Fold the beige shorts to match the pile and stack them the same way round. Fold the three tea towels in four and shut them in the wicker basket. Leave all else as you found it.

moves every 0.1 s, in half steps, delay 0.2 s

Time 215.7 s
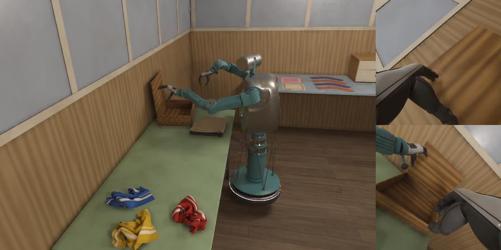C526 R527684851484599503404484522029t515525625i521569625m504569625e594662905 L441690810424558529554581479096t515513623i521394624m504394625e535693734

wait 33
R505504502 L511498486498500496500t500489501i500508501m500506500
R511510504499500498500 L522498467497498493500t500484501i500514501m500512500
R517514507498500496500 L537496447496496487500t500484501i500514501m500513500
R520518510500500496500 L547496435494496483500t500487500i500511500m500512500e496492418
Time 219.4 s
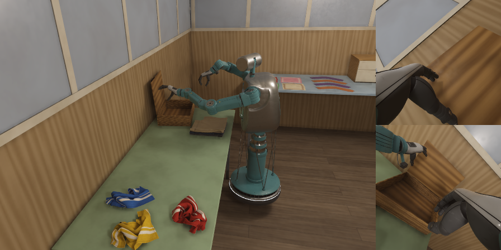C526 R528685851484599503404484522029t515525625i521569625m504569625e594662905 L442690808425560528556580479095t515507624i521399625m504397625e535693732

R523520511500500496500 L552496428493496481500t500487500i500511500m500512500
R524520508500500496500 L551496427492496479500t500487500i500511500m500512500
R523520511500500496500 L551496427492496479500t500487500i500511500m500512500
R523520511499500494500 L551494427493496481500t500489500i500512500m500512500
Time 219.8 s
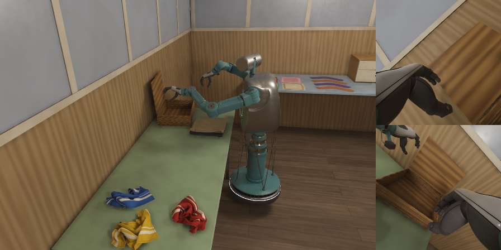C526 R532689853487599503403487522029t515525625i521569625m504569625e598664907 L453690794432569523566572478061t515490624i521415626m504413625e535692716

R523520511 L549498426493496481500t500492500i500511500m500512500e515480429
R522518509498500496500 L548502424494496478500t500499500i500506500m500505500
R521518512498500496500 L542506422492496475500t500498500i500503500m500505500
R521516512499500494500 L541510423491496471500t500498500i500503500m500501500
